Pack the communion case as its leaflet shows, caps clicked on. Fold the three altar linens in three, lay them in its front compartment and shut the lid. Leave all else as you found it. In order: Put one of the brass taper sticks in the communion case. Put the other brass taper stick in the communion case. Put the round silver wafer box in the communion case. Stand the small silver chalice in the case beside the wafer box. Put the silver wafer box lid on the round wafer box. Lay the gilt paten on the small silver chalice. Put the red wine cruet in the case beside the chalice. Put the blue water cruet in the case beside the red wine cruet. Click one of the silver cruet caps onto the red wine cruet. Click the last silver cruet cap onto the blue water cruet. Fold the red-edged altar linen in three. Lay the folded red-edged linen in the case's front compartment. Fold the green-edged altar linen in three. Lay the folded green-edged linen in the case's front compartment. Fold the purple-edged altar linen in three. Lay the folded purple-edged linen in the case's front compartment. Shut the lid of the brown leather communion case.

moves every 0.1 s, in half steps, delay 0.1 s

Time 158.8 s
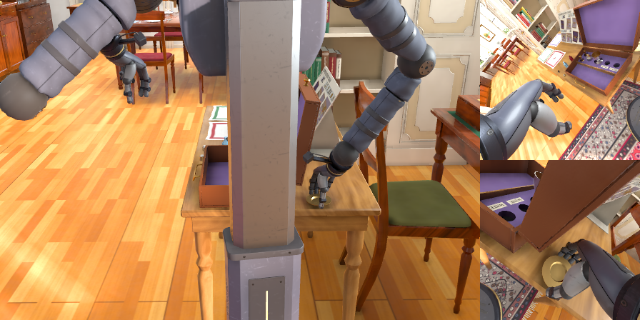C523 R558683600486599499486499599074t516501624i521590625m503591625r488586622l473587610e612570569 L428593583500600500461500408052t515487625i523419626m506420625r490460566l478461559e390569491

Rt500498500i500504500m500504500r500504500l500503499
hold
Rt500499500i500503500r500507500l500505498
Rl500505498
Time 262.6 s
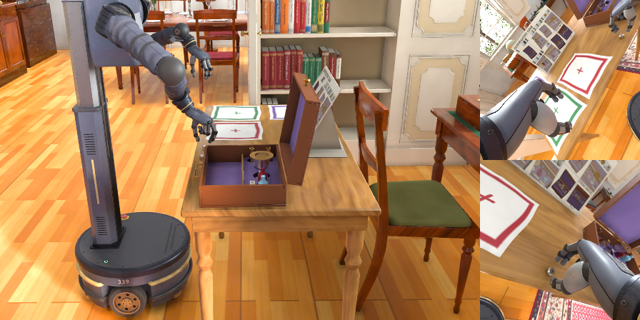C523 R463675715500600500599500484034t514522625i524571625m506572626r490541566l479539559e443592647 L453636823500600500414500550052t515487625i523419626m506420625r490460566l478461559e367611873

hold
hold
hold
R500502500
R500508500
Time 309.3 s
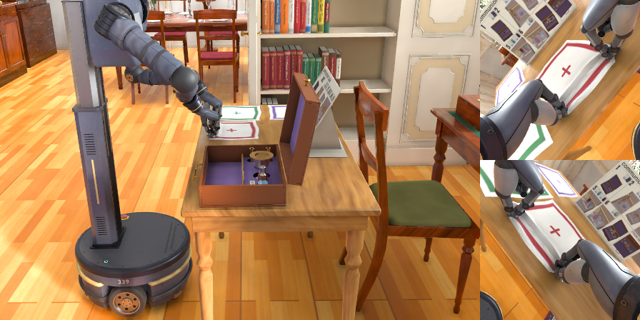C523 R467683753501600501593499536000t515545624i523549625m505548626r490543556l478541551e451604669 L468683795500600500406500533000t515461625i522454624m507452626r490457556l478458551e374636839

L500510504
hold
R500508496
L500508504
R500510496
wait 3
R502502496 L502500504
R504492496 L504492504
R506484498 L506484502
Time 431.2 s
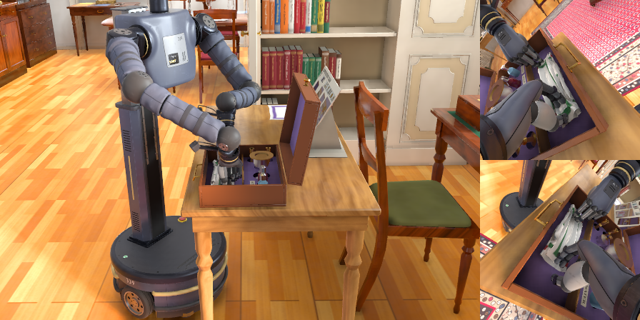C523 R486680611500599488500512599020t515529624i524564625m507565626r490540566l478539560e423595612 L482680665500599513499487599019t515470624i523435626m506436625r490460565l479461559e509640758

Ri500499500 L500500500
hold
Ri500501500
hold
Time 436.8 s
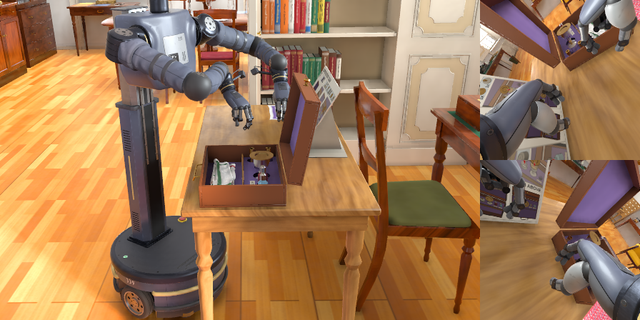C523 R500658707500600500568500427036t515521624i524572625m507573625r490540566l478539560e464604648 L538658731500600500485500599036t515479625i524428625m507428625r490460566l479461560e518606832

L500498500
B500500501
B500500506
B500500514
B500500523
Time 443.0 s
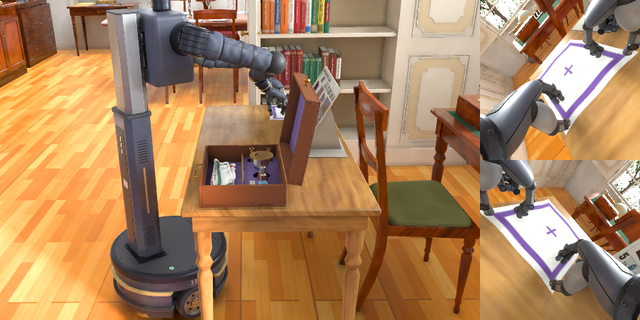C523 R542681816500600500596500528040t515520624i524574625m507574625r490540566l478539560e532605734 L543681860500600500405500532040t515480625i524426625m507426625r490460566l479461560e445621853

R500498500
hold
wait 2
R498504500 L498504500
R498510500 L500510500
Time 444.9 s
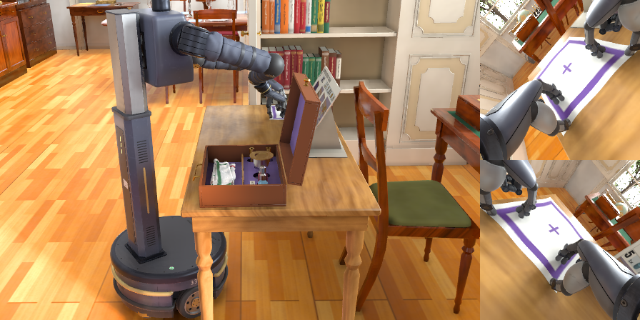C523 R542683816500600500596500528039t515520624i524574625m506575625r490540566l478539560e531607735 L543684860500600500405500532040t515481624i524426625m507426625r490460566l479461560e446622852

Rt500504500i500496500m501495500 Lt500495500i500504500m500505500
R500508500 Lm500505500
Rt500505500i500496500m500495500 Li500504500m500505500
Rt501505500i500496500m500495500 Lt500495500i500504500m500505500
Rt501505500i500496500m500495500 Li500504500m500505500
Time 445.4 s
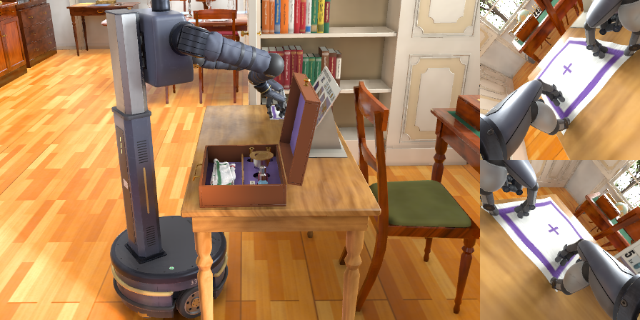C523 R541683817500600500596500528031t514523625i524569625m506568625r490540566l478539560e531607735 L543684860500600500405500532031t514477625i524430625m507432625r490460566l479461560e446622852

Rt501506500i500496500m500495500 Lt501495500i500504500m500505500
Rt501506500i500496500m500495500 Lt501494500i500505500m500505500
Rt501507500i500496500m500495500 Li500505500m500505500
Rt501507499i500496500m500495500 Lt500494500i500505500m500505500
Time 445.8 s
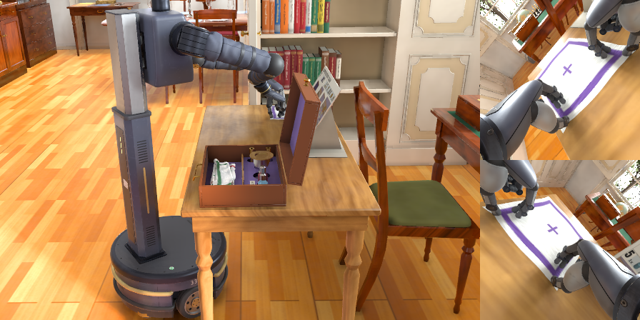C523 R541683817500600500596500528021t514527625i524564625m506562625r490540566l478539560e531607735 L543683860500600500405500532021t515473625i524436625m507439625r490460566l479461560e446622852

Rt501507499i500496500m500495500 Lt500494500i500505500m500505500
Rt500507499i500496500m500495500 L500510500t500494500i500505500m500505500
Rt500505500i500495500m500495500 Lt500493500i500505500m500505500
Rt500504500i500495500m500495500 L500510500t500493499i500505500m500505500
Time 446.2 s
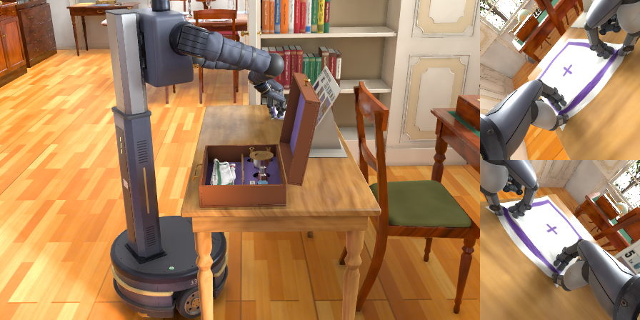C523 R541684817501600500596499528008t515534624i524559625m506555625r490540566l478539560e531607735 L543683860500600500405500532010t514468625i524442626m507445625r490460566l479461560e446622852

Rt500504500i500495500m500495500 L500508500t501492499i500506500m500505500
Rt500505500i500495500m500495500 Lt501493500i500506500m500505500
Rt500506500i500495500m500495500 Li500506500m500506500
Rt501506500i500495500m500496500 L500510500t500496499i500507498
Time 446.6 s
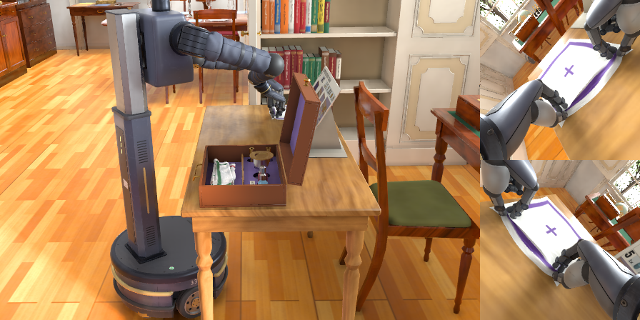C523 R541683817500600500596499528000t514536625i524553626m507550626r490540566l478539560e531607735 L543683860500600500405500532000t515464626i524448626m507449626r490460566l479461560e446622852

Rt501508499i500495499 Lt501491497i499505498m499505498
Rt501507498i499498499 Lt501485496i498505499m499507497r500499498l500500498
Rt501512496i498496498m499494497r500500499l501500499 L498510502t501481495i499503499m499508496r500500497
Rt501516495i498494498m499492496r500500497l501500497 Lr500500497l501500497
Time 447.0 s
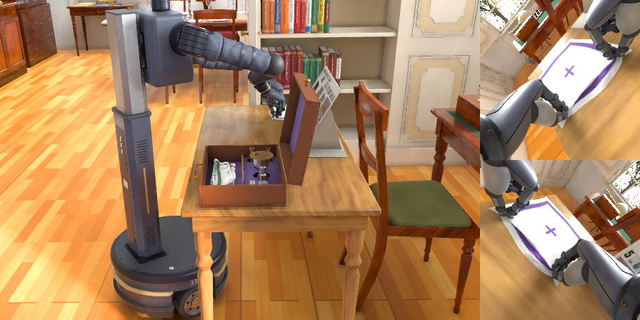C523 R541683817501600500596499528000t515537625i524551625m507549626r490540566l479539559e531607735 L543683860500600500405500532000t515463626i523453625m507450627r490460564l479460558e446622852

Lr500500497
Rr500500497l501500497 Lr500500497l501500498
Rr500500497 Lr500500497l500500498
Rt501516495r500500497l500500498 L498510502r500500497l500500498
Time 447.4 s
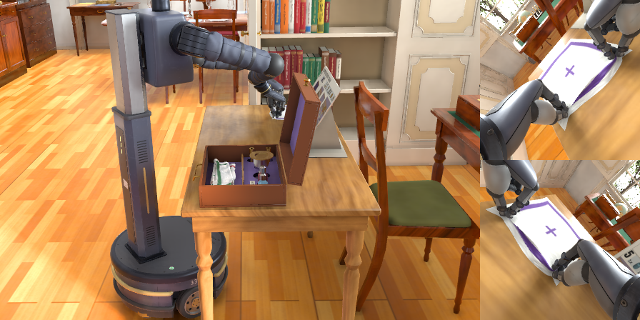C523 R542683817501600500596499528000t515537625i524550626m507549626r491540562l479539556e531607735 L543683860501600500405500532000t515462626i523455624m508450627r491460560l479460555e446622852

Rr500500497l500500498 Li499502499l500500498
Rr500500497l500500498 Lr500499498l500499498
Ri498494498l500501498 Ll500499498
Rr499501498l500501498 Lr499499498l500499498
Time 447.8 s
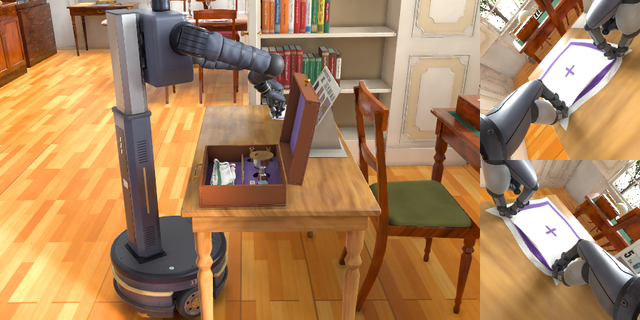C523 R542683817501600500596499528000t515537625i524550626m507549626r491540559l479539553e531607735 L543683860501600500405500532000t515462626i523455624m508450627r491459558l479460553e446622852

hold
Rr500501499l500501499 Lr499499499l500499499
R502508498r500501499 Lr500498499
Rl500501499
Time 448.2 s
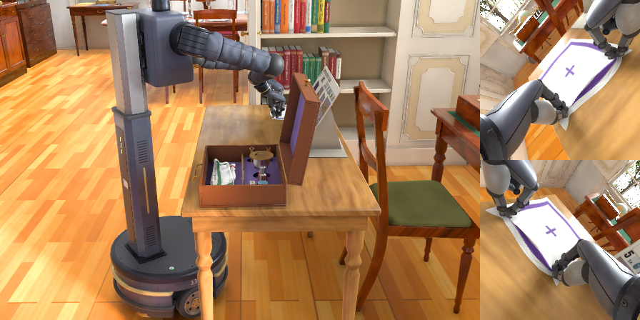C523 R542683817501600500596499528000t515537626i524549625m507549626r490541557l478541552e531607735 L543683860501600500405500532000t515462626i523455624m508450627r490458556l478458551e446622852

R502510498r500501499l500501499 L498508500
Rr500501499
Rr500502499 L498510502
hold
hold
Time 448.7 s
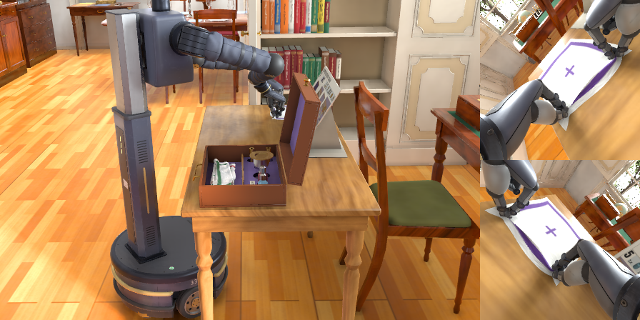C523 R542683817501600500596499528000t515537626i524549625m507549626r490543556l478542551e531607735 L543683860500600500405500532000t515462626i523455624m508450627r490457556l478458551e446622852

hold
hold
L498508502
hold
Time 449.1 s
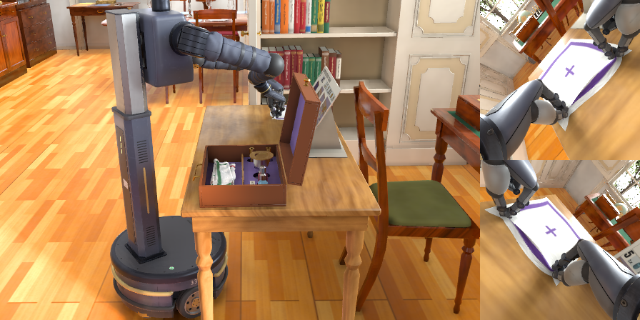C523 R542683817501600500596499528000t515537626i524549625m507549626r490543556l478542551e531607735 L543683860500600500405500532000t516462626i523455624m508450627r490457556l478458551e446622852

hold
hold
hold
hold
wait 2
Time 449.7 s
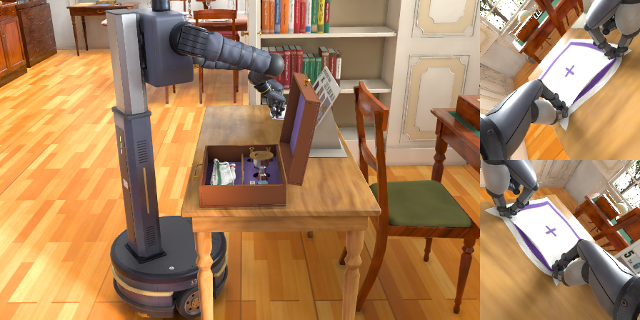C523 R542683817501600500596499528000t515537626i524549625m507549626r490543556l478542551e531607735 L543683860500600500405500532000t516462626i523455624m508450627r490457556l478458551e446622852

hold
hold
hold
hold
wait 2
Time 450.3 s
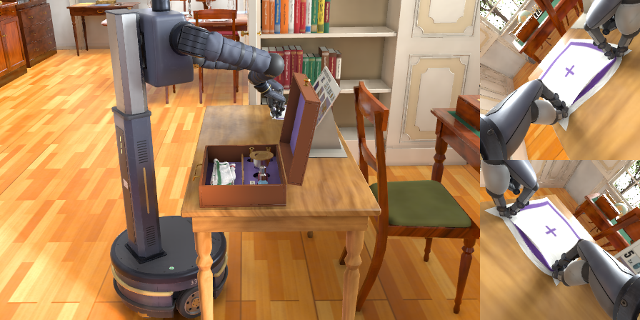C523 R542683817501600500596499528000t515537626i524549625m507549626r490543556l478542551e531607735 L543683860500600500405500532000t516462626i523455624m508450627r490457556l478458551e446622852

hold
hold
hold
hold
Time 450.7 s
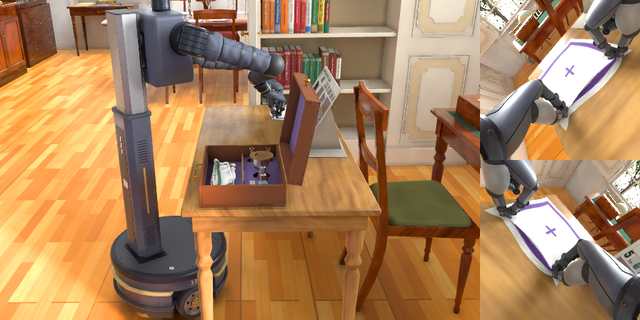C523 R542683817501600500596499528000t515537626i524549625m507549626r490543556l478542551e531607735 L543683860500600500405500532000t516462626i523455624m508450627r490457556l478458551e446622852

hold
hold
hold
hold
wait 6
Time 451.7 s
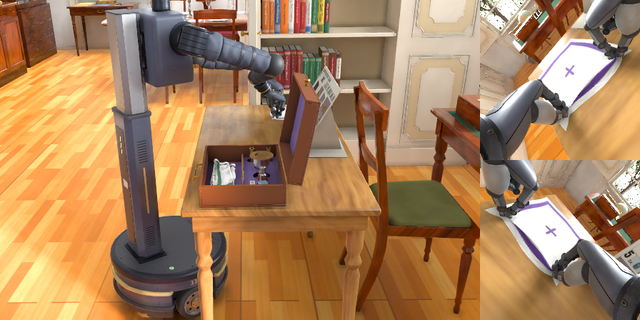C523 R542683817501600500596499528000t515537626i524549625m507549626r490543556l478542551e531607735 L543683860500600500405500532000t516462626i523455624m508450627r490457556l478458551e446622852

hold
hold
hold
hold
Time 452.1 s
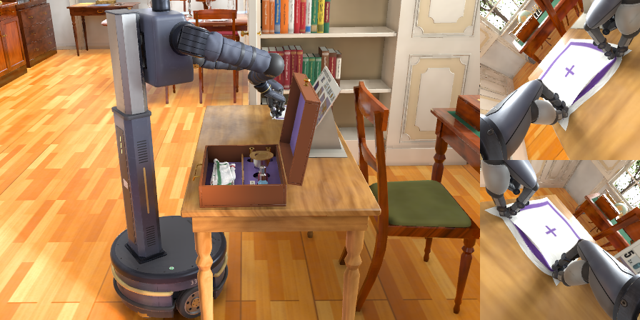C523 R542683817501600500596499528000t515537626i524549625m507549626r490543556l478542551e531607735 L543683860500600500405500532000t516462626i523455624m508450627r490457556l478458551e446622852

hold
hold
hold
hold
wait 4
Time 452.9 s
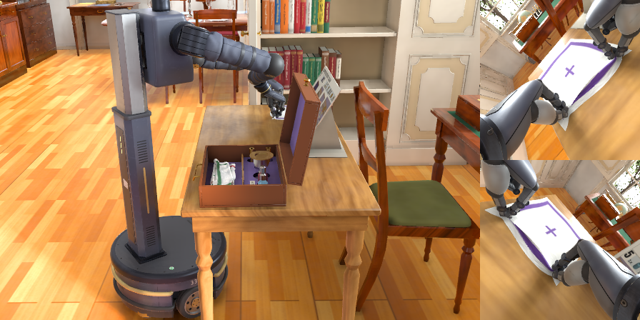C523 R542683817501600500596499528000t515537626i524549625m507549626r490543556l478542551e531607735 L543683860500600500405500532000t516462626i523455624m508450627r490457556l478458551e446622852

hold
hold
hold
hold
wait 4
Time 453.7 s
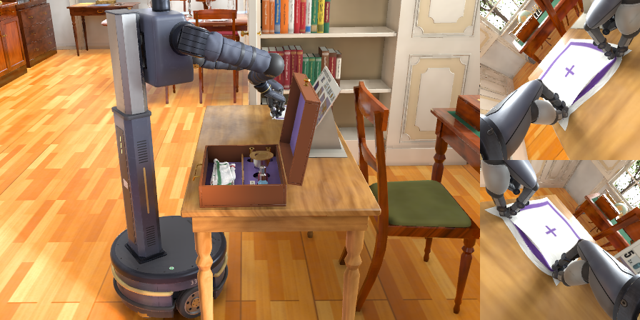C523 R542683817501600500596499528000t515537626i524549625m507549626r490543556l478542551e531607735 L543683860500600500405500532000t516462626i523455624m508450627r490457556l478458551e446622852

hold
hold
hold
hold
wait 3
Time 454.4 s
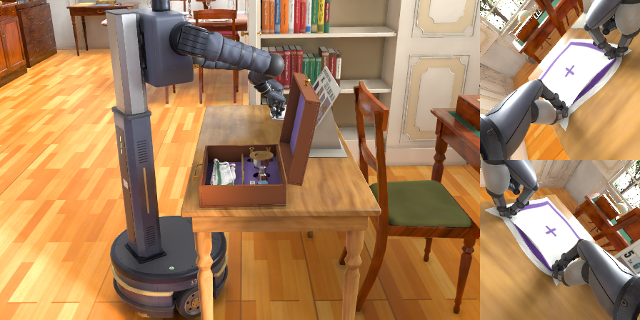C523 R542683817501600500596499528000t515537626i524549625m507549626r490543556l478542551e531607735 L543683860500600500405500532000t516462626i523455624m508450627r490457556l478458551e446622852

hold
hold
hold
hold
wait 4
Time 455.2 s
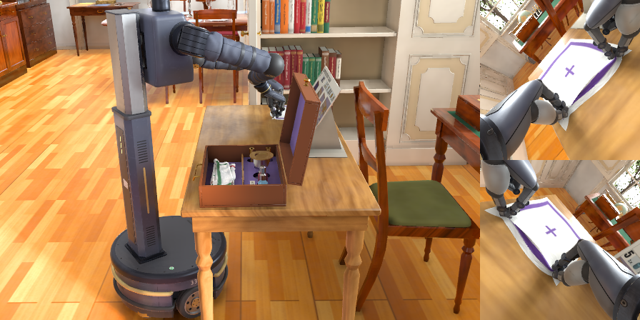C523 R542683817501600500596499528000t515537626i524549625m507549626r490543556l478542551e531607735 L543683860500600500405500532000t516462626i523455624m508450627r490457556l478458551e446622852

hold
hold
hold
hold
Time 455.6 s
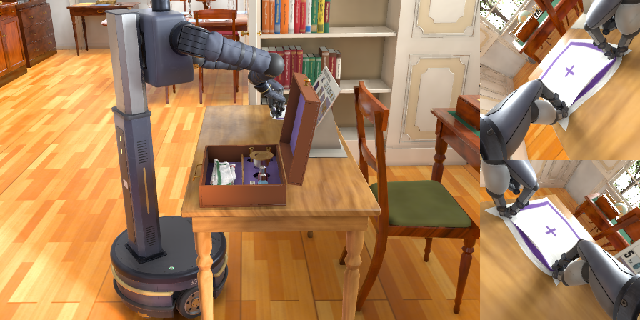C523 R542683817501600500596499528000t515537626i524549625m507549626r490543556l478542551e531607735 L543683860500600500405500532000t516462626i523455624m508450627r490457556l478458551e446622852

hold
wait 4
R500504498 L498502502
R498496498 L496494502
R498488500 L494488500
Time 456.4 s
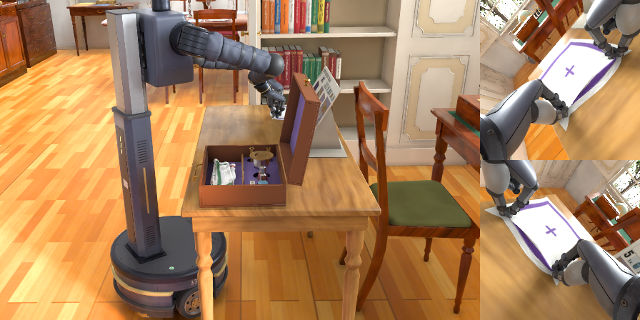C523 R541683816501600500596500528000t515537626i524549625m507549626r490543556l478542551e531606735 L543683860500600500405500532000t516462626i523455624m508450627r490457556l478458551e445622853

R496484500 L494484500
R494482498 L494482500
R494482498 L496482500
R496482500 L496482500
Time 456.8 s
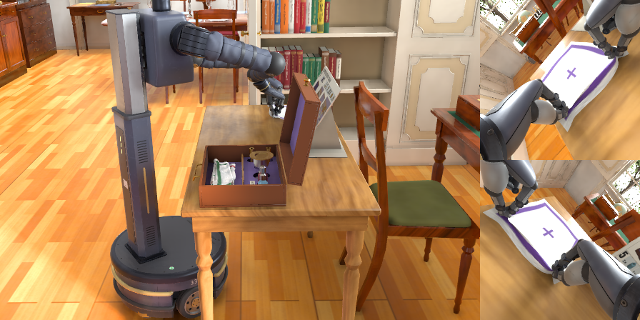C523 R540679816501600500596499528000t515537626i524549625m507549626r490543556l478542551e532605734 L542679860500600500405500531000t516462626i523455624m508450627r490457556l478458551e443622855

R496484502 L496484500
R498490500 L496490500
hold
hold
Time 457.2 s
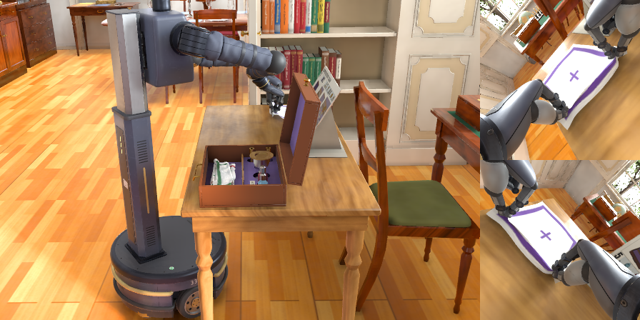C523 R540677816501600500596499528000t515537626i524549625m507549626r490543556l478542551e533604734 L541677860500600500405500532000t516462626i523455624m508450627r490457556l478458551e442621856

hold
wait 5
R496498500 L498498498
R494496498 L494496498
R488492498 L488492498
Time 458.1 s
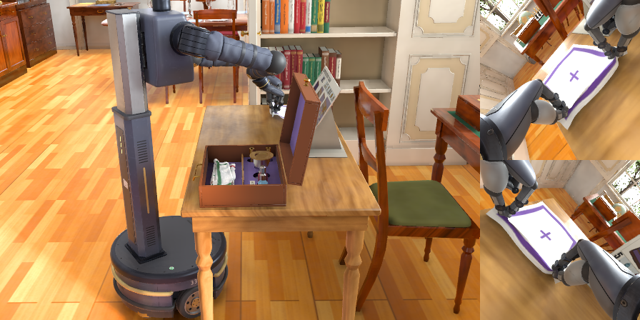C523 R539677816501600500596500528000t515537625i524549625m507549626r490543556l478542551e533604734 L541676860500600500405500532000t516462626i523455624m508450627r490457556l478458551e441622857

R484488496 L482488498
R476484494 L474484496
R470482492e504488500 L468482494
R464480492 L462480492
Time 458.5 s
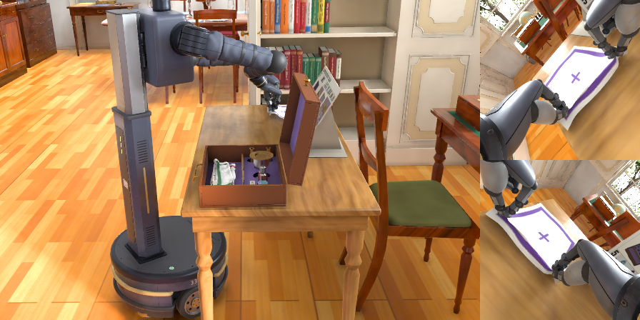C523 R535674815501600500596499528000t515538625i524549625m507549626r490543556l478542551e533603734 L536674859500600500405500532000t516462626i523455624m508450627r490457556l478458551e435623860

R460478493 L460478493
R458478493 L458478493
R458480491 L456482493
R458482491 L456482493
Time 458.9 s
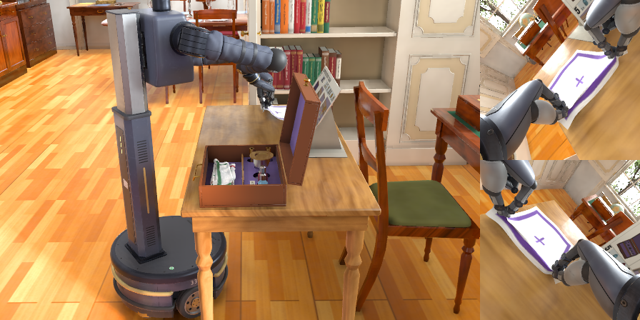C523 R526669814501600500596499528000t515538625i524549625m507549626r490543556l478542551e533602734 L527669857500600500405500531000t516462626i523455624m508450627r490457556l478458551e425623865

R456482491 L454484491
R452484489e498494510 L452484489
R450484489 L450484489
R450484489 L450484489
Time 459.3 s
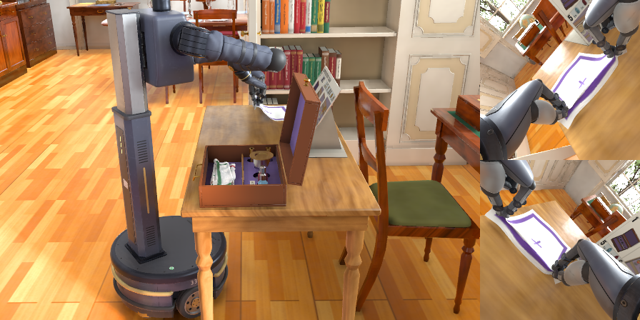C523 R516665811501600500596499528000t515538625i524549625m507549626r490543556l478542551e532601737 L517665855500600501405500531000t516462626i523455624m508450627r490457556l478458551e414623868

R450488489 L450486489
R452490491 L450488491
R452492493 L452492495
R452494495e488504522 L452494497e454484513
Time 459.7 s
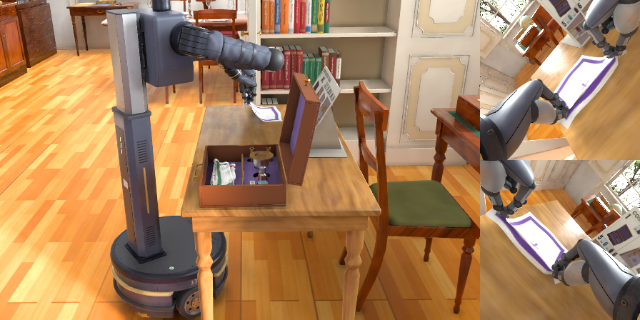C523 R505663809501600500596499528000t515538625i524549625m507549626r490543556l478542551e530603740 L506662853500600500405500531000t516462626i523455624m508450627r490457556l478458551e404622871

R454494497e486504524 L452494497
R454494497e484508524 L454494497
R454496499e482512524 L456496499
R458498499e482510524 L458496499
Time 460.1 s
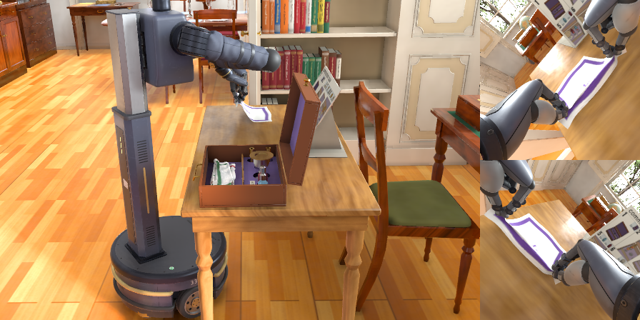C523 R495661808501600500596499528000t515538625i524549625m507549626r490543556l478542551e527605746 L495661853500600500405500531000t516462626i523455624m508450627r490457556l478458551e394618873

R462498498e484508522 L462498498
R468498500e486506518 L468500500
R476498500 L476498502
R486500500 L484498500
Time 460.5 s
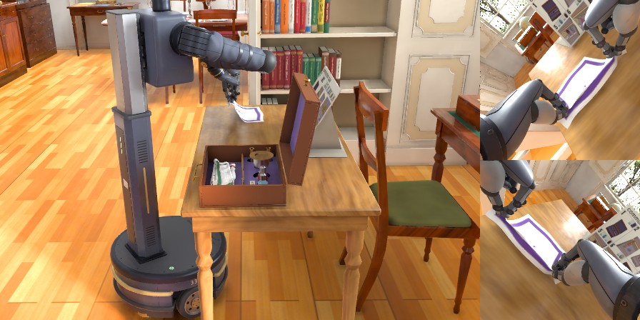C523 R487661809501600500596499528000t515538625i524549625m507549626r490543556l478542551e523606750 L487661853500600500405500531000t516462626i523455624m508450627r490457556l478458551e386615874

R492502500 L490500500
R496500500
hold
hold
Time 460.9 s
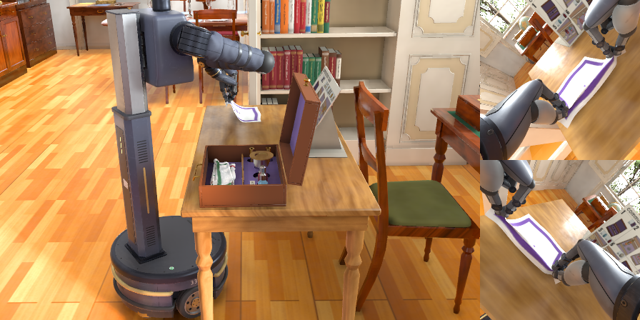C523 R486661809501600500596499528000t515538625i524549625m507549626r490543556l478542551e523607751 L486661853500600500405500532000t516462626i523455624m508450627r490457556l478458551e385615874

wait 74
R502500500 L502500500
R506500500 L506500500
R514500502 L512500502
R522500502 L518500502
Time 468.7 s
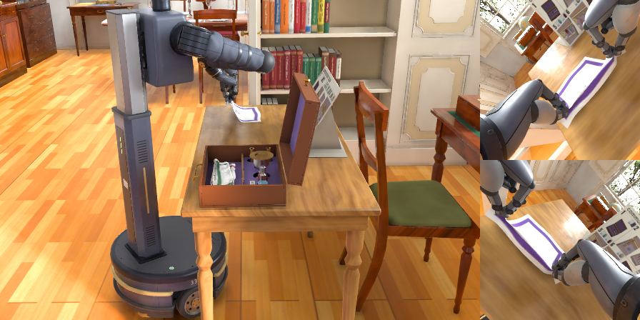C523 R487661809501600500596499528000t515538625i524549625m507549626r490543556l478542551e523606750 L487661853500600500405500532000t516462626i523455624m508450627r490457556l478458551e387615874

R530500502 L524500502
R536500502 L528500502
R540500503 L534500504
R544498503 L538498504
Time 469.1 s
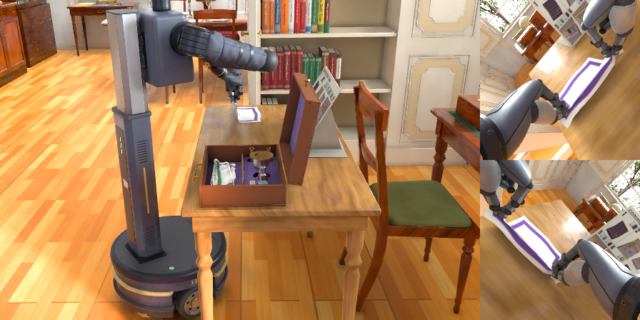C523 R495661809501600500596500528000t515538625i524549625m507549626r490543556l478542551e527605746 L493661853500600500405500532000t516462626i523455624m508450627r490457556l478458551e393618873

R544498501e520484476 L540500501
R546500499e520484476 L542500499
R546500499e518486476 L544500499
R544500499e516488476 L544500499
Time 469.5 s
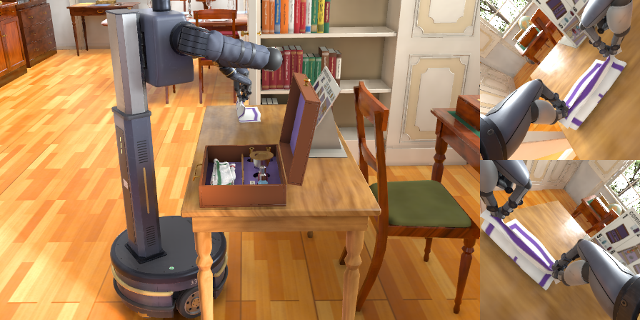C523 R505661810501600500596500528000t515538625i524549625m507549626r490543556l478542551e531602741 L503661853500600500405500532000t516462626i523455624m508450627r490457556l478458551e402620872

R542500499 L542500499
R538502500 L540502499
R536504500502500500500 L538504502
R534508500 L534510500
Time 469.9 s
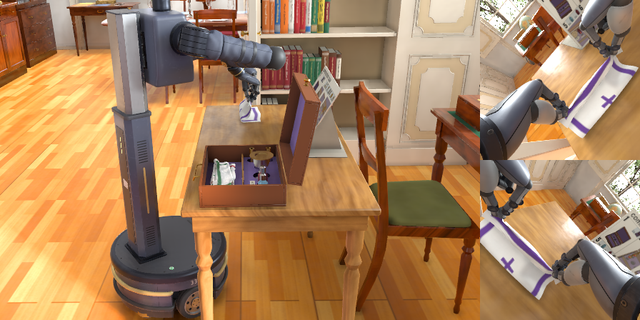C523 R513662810500600500596500528000t515538625i524549625m507549626r490543556l478542551e533600736 L512661854499600500405499532000t516462626i523455624m508450627r490457556l478458551e411622870

R534516500 L532514500
R530522500 L530520500
R528524500 L528524500
R522526500 L522526500
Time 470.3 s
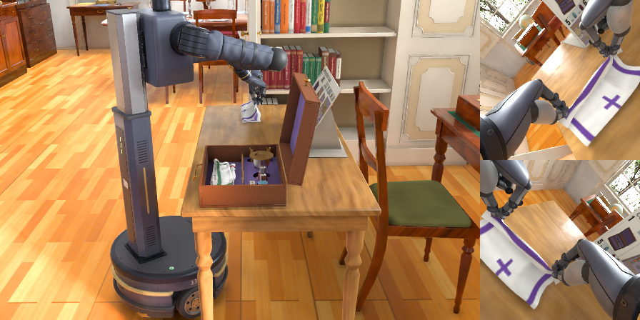C523 R520666810500600500596500528000t515538625i524549625m507549626r490543556l478542551e534602733 L518666853499600500405499532000t516462626i523455624m508450627r490457556l478458551e418623867

R514528500 L514526500
R506526500e498506500 L506526500
R502524500 L502526500
R500522500 L500524500
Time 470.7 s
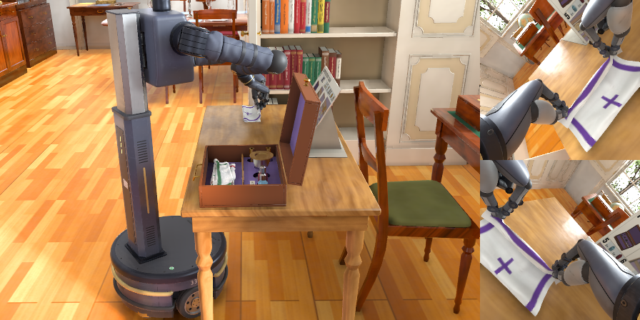C523 R522672810501600500596499528000t515538625i524549625m507549626r490543556l478542551e533603732 L520671853500600500405500532000t516462626i523455624m508450627r490457556l478458551e419625865

R500520500 L500520500
R500516500 L500514500
R500510498 L500510500
R498506498 L500506500
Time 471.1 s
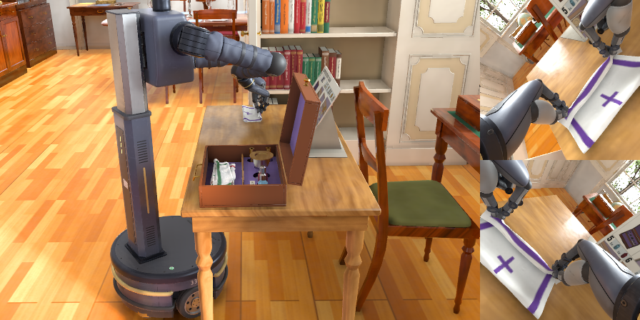C523 R522675810501600500596499528000t515538625i524549625m507549626r490543556l478542551e533605732 L520675853500600500405500532000t516462626i523455624m508450627r490457556l478458551e419627864

R500502500
hold
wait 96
R498500500 L498500500
R496500500 L496500500
